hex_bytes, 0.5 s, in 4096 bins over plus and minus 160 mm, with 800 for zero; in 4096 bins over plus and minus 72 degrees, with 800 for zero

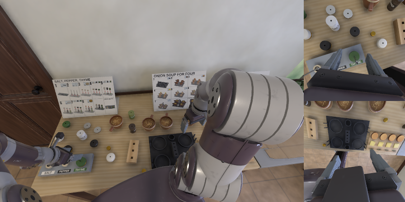R 193 532 324, 1 100 0, 92 -1 38, 94. L -416 700 256, 14 91 40, 93 2 -38, 73. Base. Head -22 48. Camera 1706, 0 74 67, 100 0 0

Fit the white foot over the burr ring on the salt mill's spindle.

807807804800800800000AD43BE91189D8006B03A6800800800800800
